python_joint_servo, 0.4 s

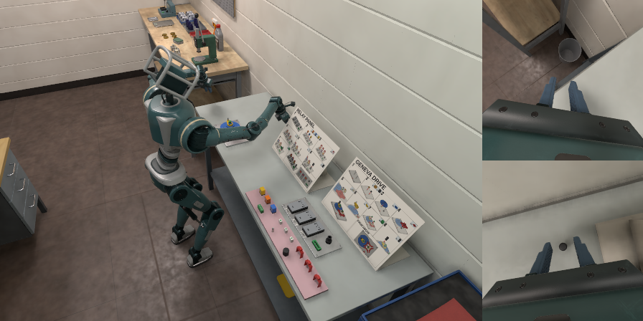R joints 74 10 -60 43 -140 76 44, 718 -172 83, 45 -13 -88, -26 -96 0, 42. L joints 66 71 -64 94 -116 77 49, 526 469 103, 37 19 -91, 45 -89 -1, 26. Torso joints 392. Base. Camera -525 -1359 1270, 44 60 -66, 80 -60 -1
right.servo_j([1.298, 0.175, -1.041, 0.750, -2.441, 1.323, 0.762])
right.gripper.move(0.042)
left.servo_j([1.154, 1.238, -1.123, 1.634, -2.027, 1.346, 0.855])
left.gripper.move(0.026)
torso.move(0.392)
base.move(0.000, 0.000, 0.000)

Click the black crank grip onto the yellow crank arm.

right.servo_j([1.248, 0.160, -1.058, 0.732, -2.454, 1.267, 0.785])
right.gripper.move(0.032)
